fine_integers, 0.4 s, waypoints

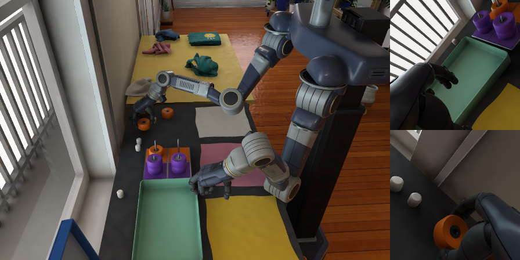R 649 -184 43, 0 0 -100, 99 14 0, 51, tips 15 13 124, 24 79 125, 6 78 125, -10 41 58, -22 41 53. L 398 339 153, 0 0 -100, -94 35 0, 75, tips 14 -2 124, 24 -91 126, 6 -92 125, -10 -40 66, -21 -39 60. Base. Camera 484 958 848, -5 -80 -60, -100 6 0
64919,-18393,4250,-20543,-23739,-22,5074,1525,1283,12439,2397,7878,12544,629,7837,12520,-966,4100,5752,-2153,4095,5251,39788,33915,15312,-17954,25761,-68,7455,1440,-188,12423,2383,-9135,12552,628,-9150,12543,-985,-4006,6620,-2144,-3877,5957,0,0,0

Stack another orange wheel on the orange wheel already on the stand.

64837,-18173,10966,-20526,-23730,-15,3632,1613,3066,12175,2254,6968,12455,609,6928,12331,-1060,4361,5526,-2151,4192,5073,39817,33899,15290,-17954,25761,-78,7406,1447,-153,12423,2380,-9151,12550,624,-9166,12544,-991,-4007,6592,-2102,-3928,5923,-23,1,1
